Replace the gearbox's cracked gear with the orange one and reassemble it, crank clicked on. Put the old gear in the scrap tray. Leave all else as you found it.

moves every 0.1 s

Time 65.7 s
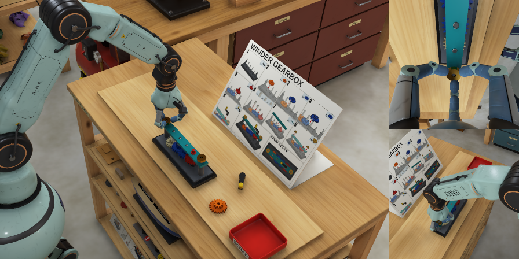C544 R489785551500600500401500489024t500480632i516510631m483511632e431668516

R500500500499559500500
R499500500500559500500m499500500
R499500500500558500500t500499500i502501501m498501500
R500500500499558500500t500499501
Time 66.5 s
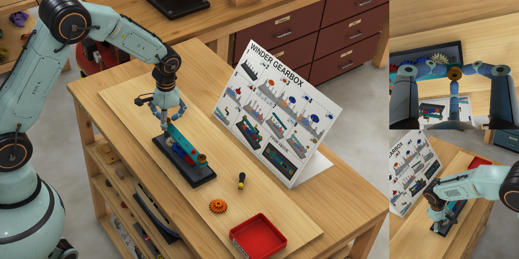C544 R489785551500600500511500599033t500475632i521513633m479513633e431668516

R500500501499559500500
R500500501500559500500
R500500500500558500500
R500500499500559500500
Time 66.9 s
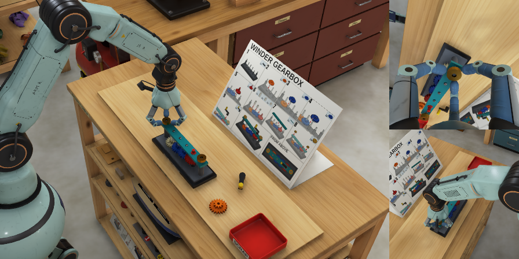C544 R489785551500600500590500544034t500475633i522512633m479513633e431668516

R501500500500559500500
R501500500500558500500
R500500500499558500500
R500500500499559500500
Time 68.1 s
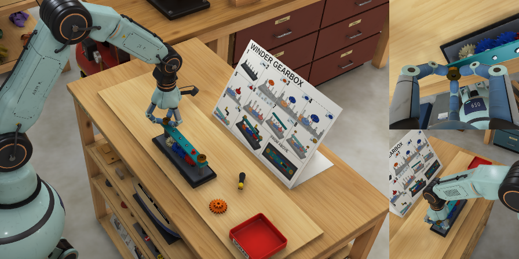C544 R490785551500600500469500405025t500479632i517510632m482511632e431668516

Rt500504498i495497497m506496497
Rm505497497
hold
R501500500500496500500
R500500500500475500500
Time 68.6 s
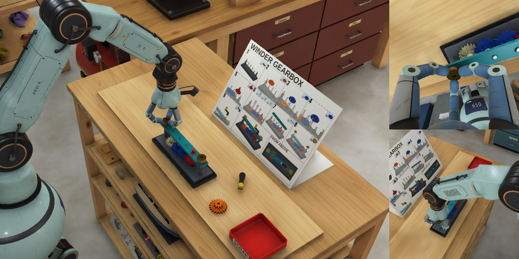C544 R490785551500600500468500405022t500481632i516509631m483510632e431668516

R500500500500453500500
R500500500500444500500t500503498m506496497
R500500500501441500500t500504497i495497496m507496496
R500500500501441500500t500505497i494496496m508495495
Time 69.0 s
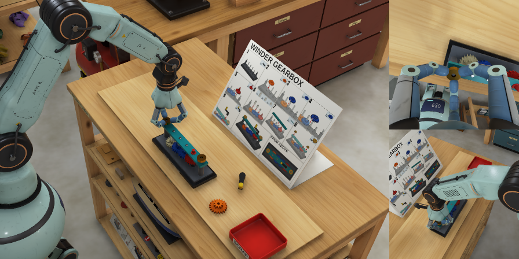C544 R490785551500600500535500406022t500480632i516509631m483509632e431668516

R500500500500441500500
R499500500500441500500
R499500499501442500500i493497495
R499500499501442500500
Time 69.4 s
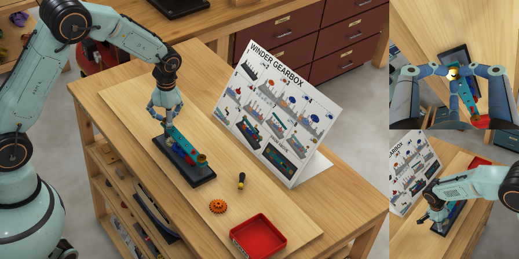C544 R490785552500600500598500480022t500480632i516508631m484509631e431668516

R499500499500441500500
R499500499500442500500
R499500499500441501500
R500500498500441501500
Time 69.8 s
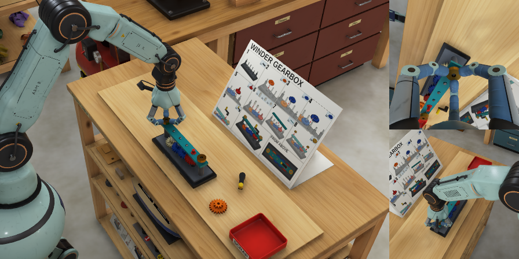C544 R489785552500600500577500563022t500480631i516509631m484510631e431668516

R500500499500441500500
R500500499501442500500
R500500499501442500500
R500500499500441500500
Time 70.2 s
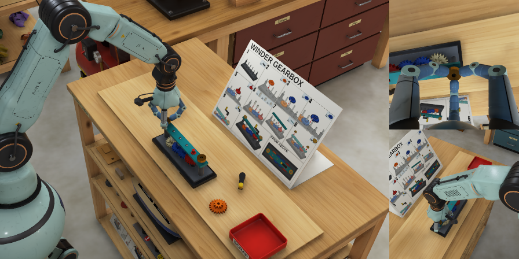C544 R489785551500600501499499600022t500481631i516509631m484510631e431668516

R500500499500441500500
R501500499500441500500
R501500499500441500500
R501500500500441500500i493495495
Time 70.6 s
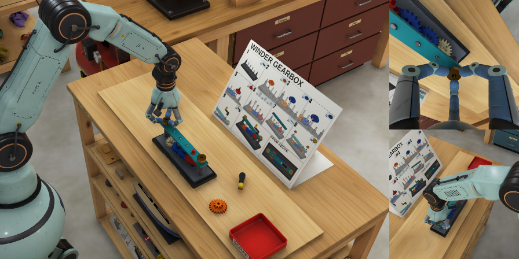C544 R489785551500600500421500561022t500481631i516509631m484510631e431668516

R501500500501442500500
R501500500501441500500
R501500500500446500500
R501500500500466500500
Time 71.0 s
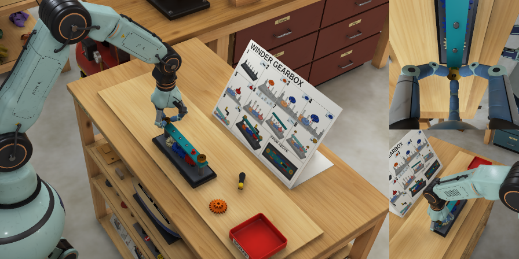C544 R489785551500600500402500480022t500481631i516509631m484510632e431668516

R501500500500487500500
hold
hold
R501500500500498500500t500504498i495496496m505496497
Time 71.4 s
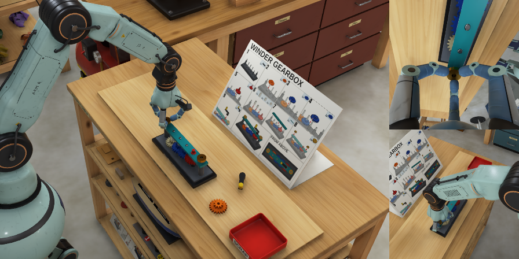C544 R489785551500600500405500469022t500481631i516509631m484510632e431668516

R501500500500499500500t500501499i498499499m502498499
R501500500500520500500t500499500i501501500m499500500
R500500500500543500500t500496500i503502500m497502500
R500500500500553500500t500496500i504502500m497501500
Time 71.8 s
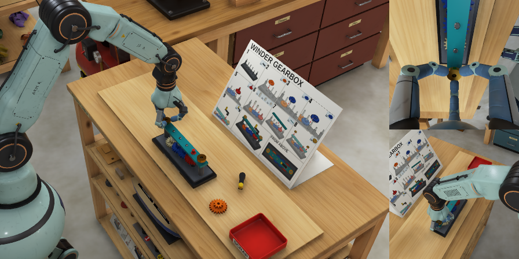C544 R489785551500600500400500498025t500479631i517510631m482511632e431668516

R500500500499555500500
R499500500499555500500i501501500
R499500500500554500500t500499501i501501501m499501500
R500500500500554500500i501501501m499501500
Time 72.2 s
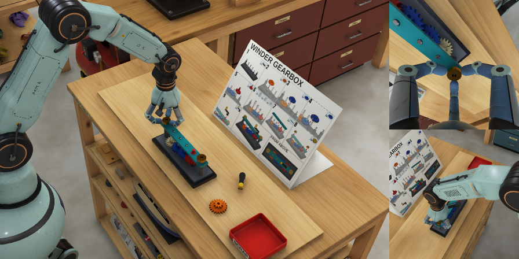C544 R489785551500600500425500566030t500477631i520511631m480512632e431668516

R500500500499554500500t500499501
R499501500499556500500i501501501
R499501500500555500500m499500501
R500500500500555500500
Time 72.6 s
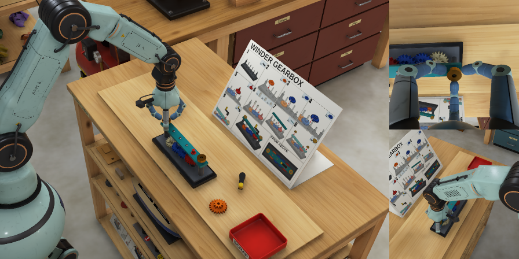C544 R489785551500600500497500600033t500476632i521512632m479512632e431668516

R501500500500555500500i501500500
R500500500500555500500
R500500500500554500500
R500500500500555500500
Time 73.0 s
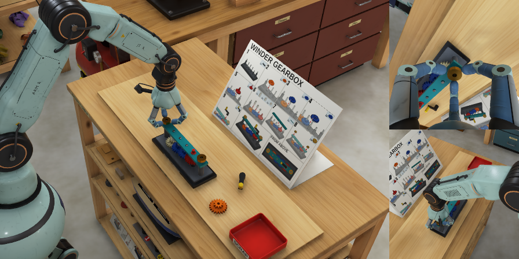C544 R489785551500600500579500561034t500475632i522512632m478512633e431668516

R501500500500555500500
R501500500499554500500
R500500501499555500500
R500500501500555500500
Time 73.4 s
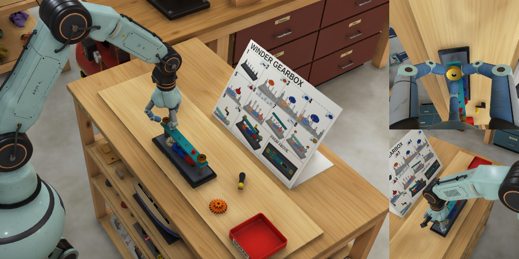C544 R489785551500600500598500482034t500475632i522512632m478512633e431668516

R500500500500554500500
R501500500500555500500
R501500500500555500500
R500500500499554500500
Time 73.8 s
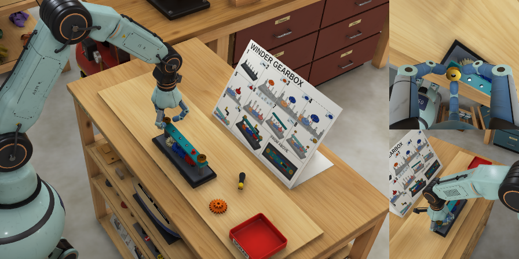C544 R490785551500600500552500415034t500475632i522512632m478512633e431668516

R500500500499554500500
R500500500499554499500
R500499500500555499500t500505500i496498500m505497499
R500499500500555500500
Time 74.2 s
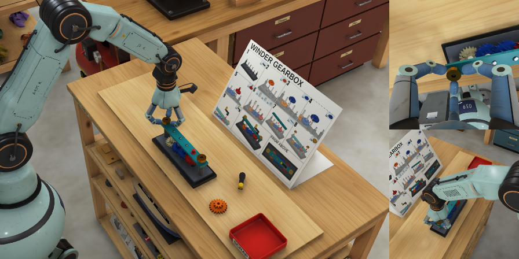C544 R490785551500600500483500402033t500476632i522512632m479512633e431668516

R500500500500551500500t500504500i496498500m505497500
R500500500499534500500t500499500i499499500m501500500
R500500500499517500500t500501498i496498497m504497497
Rt500504497i493496495m508495494
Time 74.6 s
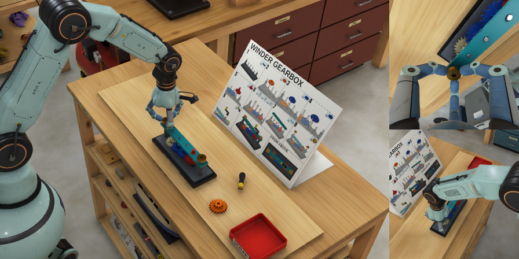C544 R489785551500600500427500431025t500479632i517510632m483511632e431668516

Rm507495495
Rm507495495
Rt500504498i494496496m508494494
R501500500500496500500i493496496m509494494
R501500500501477500500
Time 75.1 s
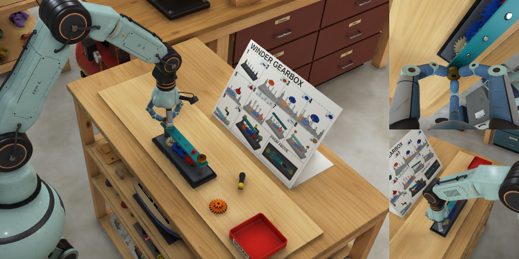C544 R489785551500600500427500432022t500481631i516509630m483510632e431668516

R501500501501456500500
R501500501500446500500
R501500501500444500500
R500500500500445500500
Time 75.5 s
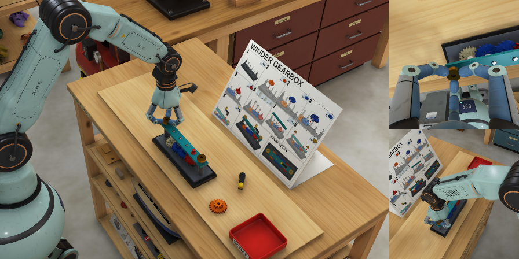C544 R490785551500600500494500400022t500481631i515510630m483510632e431668516

R500500500501445500500i494495496
R500500500501445501500
R500500500500446500500
R499501500500445500500
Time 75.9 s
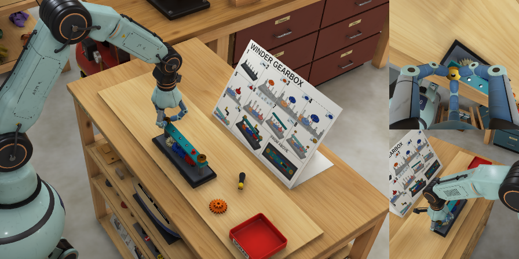C544 R490785551500600500562500422022t500480631i516509630m483510632e431668516

R499501500500445500500
R499500500500446500500
R499500499500446500500
R499500499500445501500
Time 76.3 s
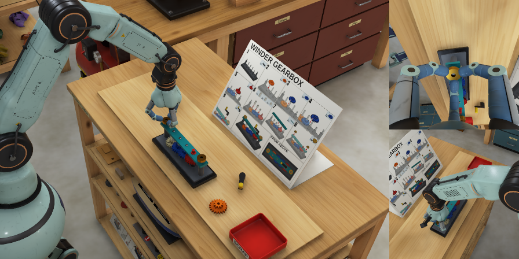C544 R490785552501600500600499504022t500480631i516509631m484510632e431668516

R499500499500445501500
R499500499500446500500t500505497m509495494
R499500498501445500500
R499500498501445500500i493496496
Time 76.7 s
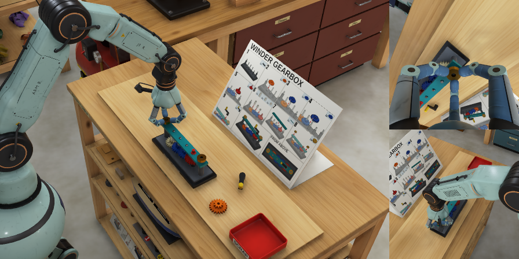C544 R489785552500600500565500576022t500481631i516509631m484510632e431668516

R500500499500445500500
R500500499500446500500t500504498
R500500499500445500500
R500500499500445500500
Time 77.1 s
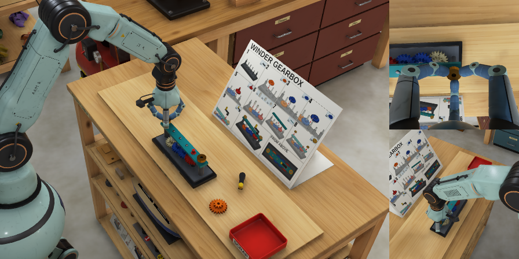C544 R489785551500600500487500599022t500481631i516509631m484510632e431668516

R500500499500445500500
R501500499500445500500
R501500499500444500500
R501500499501445500500
